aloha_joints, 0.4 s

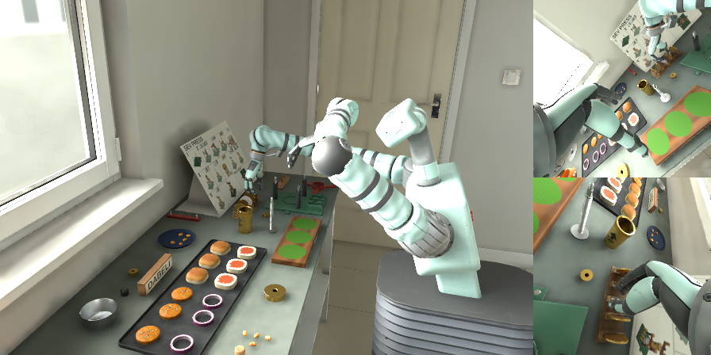R joints 104 42 -55 41 126 -108 -9, 703 -204 893, -12 -27 -95, 40 87 -30, 18, tips 12 24 104, 17 54 106, 4 55 105. L joints 146 53 -76 108 133 -114 125, 465 10 1088, 0 1 -100, -100 0 0, 81, tips 13 10 103, 18 -89 104, 3 -90 105. Torso joints 107. Base. Camera 198 1239 1531, 29 -89 -36, -95 -31 1
[2.540, 0.926, -1.335, 1.887, 2.328, -1.994, 2.180, 1.00, 0.013, 0.010, 0.103, 0.018, -0.089, 0.104, 0.003, -0.090, 0.105, 1.815, 0.737, -0.967, 0.718, 2.195, -1.885, -0.162, 0.23, 0.012, 0.024, 0.104, 0.017, 0.054, 0.106, 0.004, 0.055, 0.105, 0.107, 0.000, 0.000, 0.000]

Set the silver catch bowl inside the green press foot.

[2.537, 0.933, -1.333, 1.891, 2.327, -1.993, 2.178, 1.00, 0.013, 0.010, 0.103, 0.018, -0.089, 0.104, 0.003, -0.090, 0.105, 1.818, 0.734, -0.969, 0.717, 2.193, -1.885, -0.160, 0.23, 0.013, 0.024, 0.104, 0.017, 0.055, 0.105, 0.003, 0.055, 0.105, 0.107, 0.037, 0.062, 0.077]
